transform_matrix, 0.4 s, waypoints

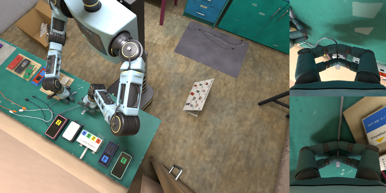R 412 -99 790, 0 -1 -100, -25 -97 0, 0, tips 18 -5 107, 19 7 107, -19 7 106, -19 -7 106. L 374 84 858, 53 -21 -82, -18 92 -35, 0, tips 19 4 110, 19 -7 110, -19 -6 107, -19 6 107. Base. Camera 291 514 1774, -23 -23 -95, -69 72 -1
right matrix: 0.969 -0.249 0.004 0.412 -0.249 -0.969 -0.005 -0.099 0.005 0.004 -1.000 0.790; gripper: 0.000; thumb: 0.018 -0.005 0.107; index: 0.019 0.007 0.107; middle: -0.019 0.007 0.106; ring: -0.019 -0.007 0.106
left matrix: -0.828 -0.178 0.532 0.374 -0.333 0.919 -0.210 0.084 -0.451 -0.351 -0.820 0.858; gripper: 0.000; thumb: 0.019 0.004 0.110; index: 0.019 -0.007 0.110; middle: -0.019 -0.006 0.107; ring: -0.019 0.006 0.107
base: 0.000 0.000 0.000

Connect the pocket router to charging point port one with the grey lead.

right matrix: 0.969 -0.248 -0.003 0.412 -0.248 -0.969 -0.005 -0.100 -0.002 0.005 -1.000 0.794; thumb: 0.018 0.001 0.104; index: 0.019 -0.003 0.101; middle: -0.019 0.001 0.102; ring: -0.019 -0.001 0.102
left matrix: -0.875 -0.214 0.434 0.374 -0.311 0.936 -0.165 0.122 -0.371 -0.279 -0.886 0.854; thumb: 0.019 -0.004 0.104; index: 0.019 0.005 0.101; middle: -0.019 -0.001 0.103; ring: -0.019 0.001 0.103
base: 0.000 0.000 -0.001
